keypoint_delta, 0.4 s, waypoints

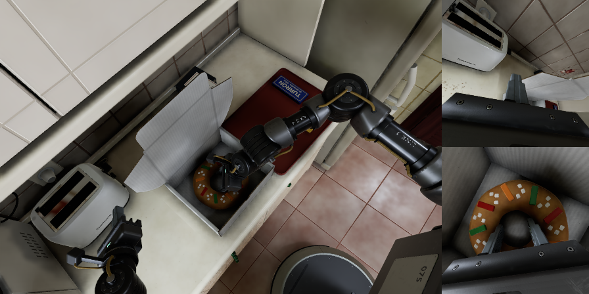R -75 884 291, -46 89 1, 2 0 100, 50. L -306 651 142, -37 47 80, 63 -51 59, 0. Base. Camera 908, -7 90 43, 100 8 0

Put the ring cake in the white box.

R501501500500501509500501489 L500500500504497502498502497 B500500500
